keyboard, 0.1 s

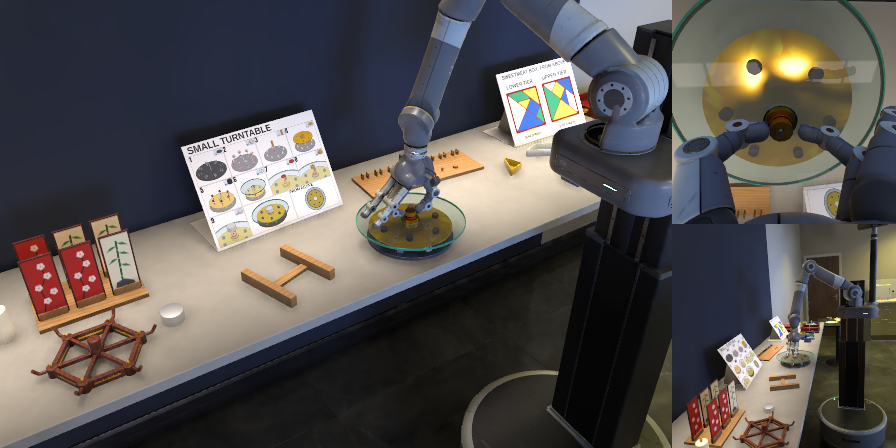R 168 892 1485, -6 100 -2, -89 -7 -46, 34, tips 0 -30 158, 30 123 159, 0 28 160, -30 123 158. Base. Camera 972, -2 53 85, 100 4 0

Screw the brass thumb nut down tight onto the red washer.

> x1 middle 0 -2 0
